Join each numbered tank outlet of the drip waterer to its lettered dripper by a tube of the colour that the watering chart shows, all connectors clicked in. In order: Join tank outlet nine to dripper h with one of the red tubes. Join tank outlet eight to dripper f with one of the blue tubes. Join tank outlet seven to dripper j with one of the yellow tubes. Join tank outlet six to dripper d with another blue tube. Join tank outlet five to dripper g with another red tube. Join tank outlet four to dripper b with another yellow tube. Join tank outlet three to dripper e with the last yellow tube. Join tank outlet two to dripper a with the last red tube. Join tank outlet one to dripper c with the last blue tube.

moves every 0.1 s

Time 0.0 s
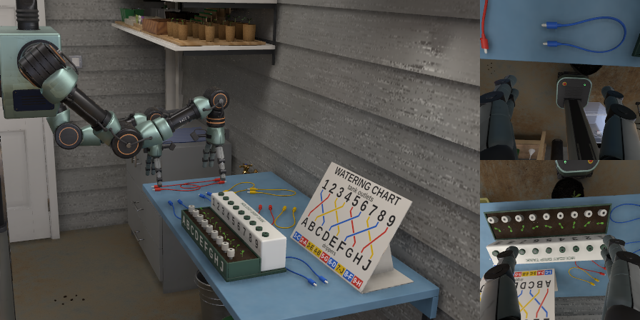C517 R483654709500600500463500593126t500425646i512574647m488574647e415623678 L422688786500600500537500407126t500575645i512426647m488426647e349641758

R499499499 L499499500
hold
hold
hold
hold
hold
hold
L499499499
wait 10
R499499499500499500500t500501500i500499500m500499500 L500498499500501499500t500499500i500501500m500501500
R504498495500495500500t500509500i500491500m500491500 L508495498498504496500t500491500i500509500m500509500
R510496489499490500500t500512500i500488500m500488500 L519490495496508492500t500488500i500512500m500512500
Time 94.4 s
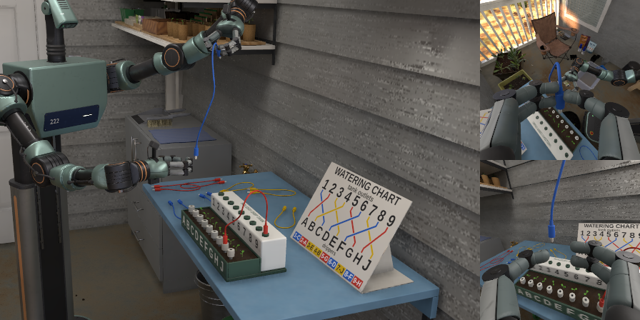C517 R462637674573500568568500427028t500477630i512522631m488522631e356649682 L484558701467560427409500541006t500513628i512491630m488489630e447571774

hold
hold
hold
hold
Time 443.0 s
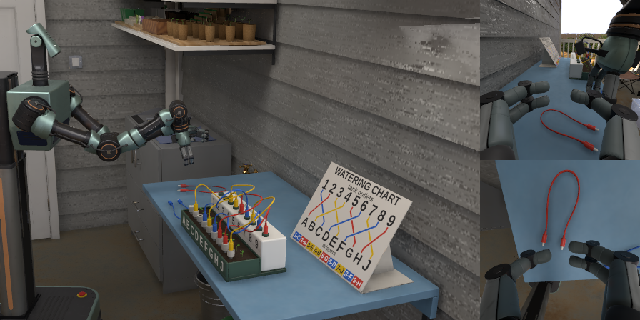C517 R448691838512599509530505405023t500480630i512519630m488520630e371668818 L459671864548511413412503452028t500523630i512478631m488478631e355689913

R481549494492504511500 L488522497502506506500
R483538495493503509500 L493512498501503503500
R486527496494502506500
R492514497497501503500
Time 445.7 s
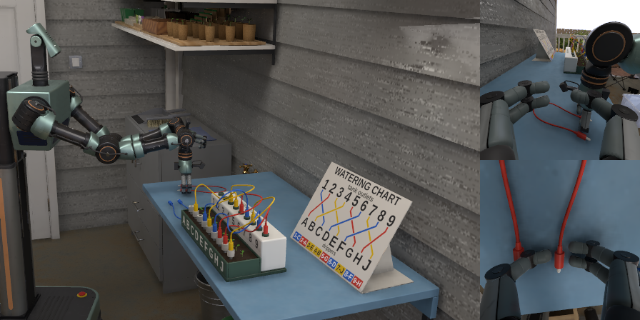C517 R447720837500600500522500402023t500480630i512519630m488520630e369670818 L457676863544514411411500455028t500523630i512478631m488478631e354690913

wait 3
R498500500
R497500500
hold
hold
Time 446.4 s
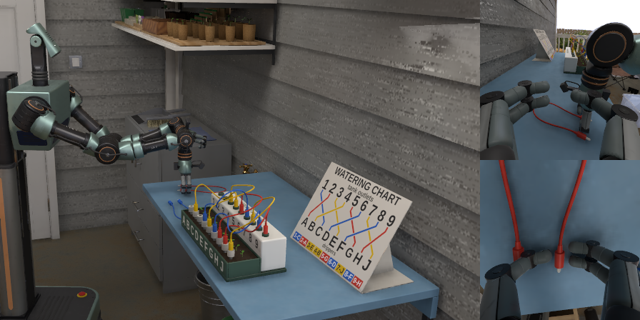C517 R446720837500600500522500402022t500480629i512519630m488520630e369670818 L456676863544514411411500455028t500523630i512478631m488478631e354690913

hold
R498501499t500504500i500495500m500495500
hold
Rt500504500
R499501499t500503500i500496500m500495500
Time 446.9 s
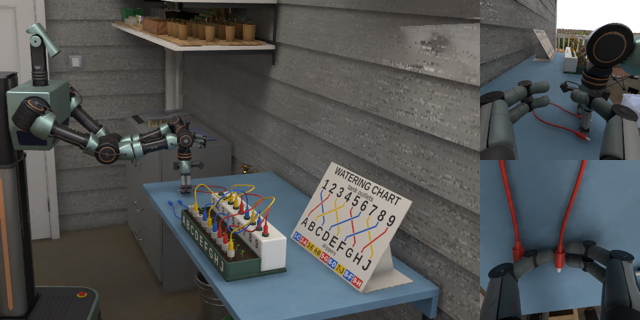C517 R446720837500600500522500402014t500484629i512515630m488515630e369671818 L456676863544514411411500455028t500523630i512478631m488478631e354690913

Rt500503500i500496500
Ri500496501m500496501
Rt500498501i500496501m500501501
R499500500t500501499i500499499m500499499
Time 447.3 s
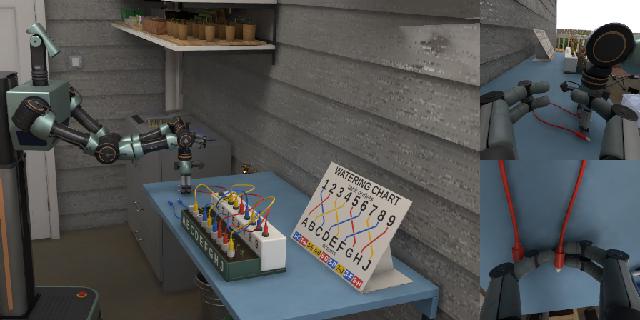C517 R446720837500600500522500402010t500484629i512511631m488512631e369670818 L456676863544514411411500455028t500523630i512478631m488478631e354690913

R499495500t500507496i500496497m500495497
R499486500t500512493i500493495m500491495
R500475500t500513493i500490495m500489495 L499498500
R500466500501499499500t500512493
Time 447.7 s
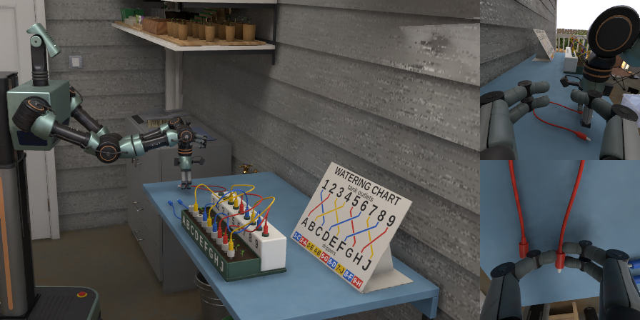C517 R447714837500600500522500402006t500488628i512510629m488511630e370669819 L457676863544514411411500455028t500523630i512478631m488478631e354690913

R504456500503498498500i500490495
R508447499506497496500t500512493i500490495m500488494
R511439499508495495500
R511437499509493493500
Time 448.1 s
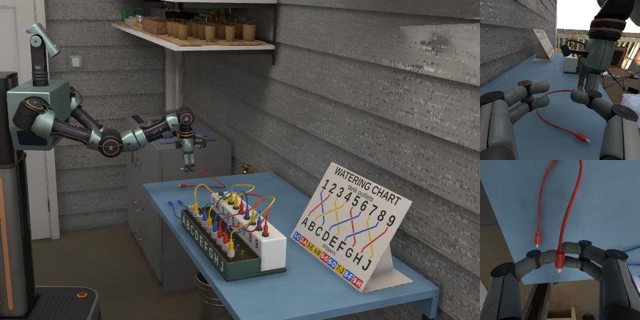C517 R451692837505599509528507404006t500487628i512510630m488511630e373663817 L457676863544514411411500455028t500523630i512478631m488478631e354690913

R511432500510492491500
R510433499509492490500
R509434499508493489500
R508432499508493488500
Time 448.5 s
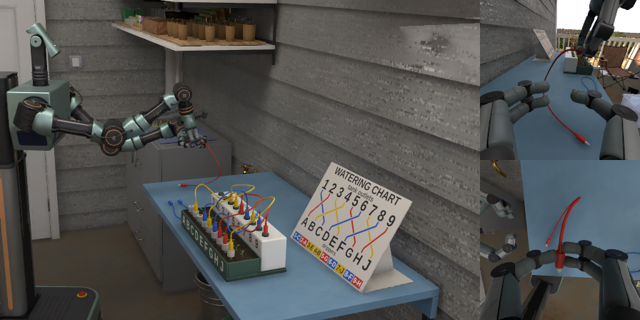C517 R456665837519596522539513409006t500487628i512510630m488511630e378653813 L457676863544514411411500455028t500523630i512478631m488478631e354690913

R505435499508493487500
R504434498507493486500
R502433497507493485500
R501431498506493484500
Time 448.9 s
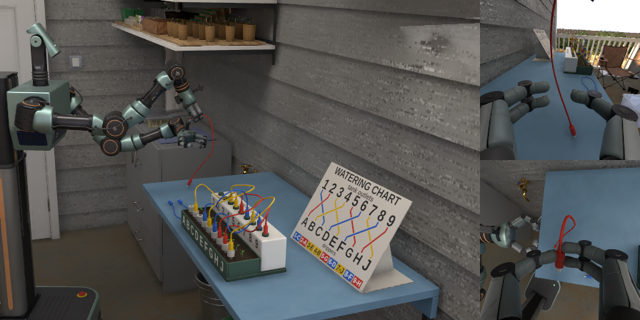C517 R458638837535588534551512415006t500487628i512510630m488511630e380642809 L457676863544514411411500455028t500523630i512478631m488478631e354690913

R499434497506493484500
R498433497506493483500
R496436496506493483500
R495443496505494484500
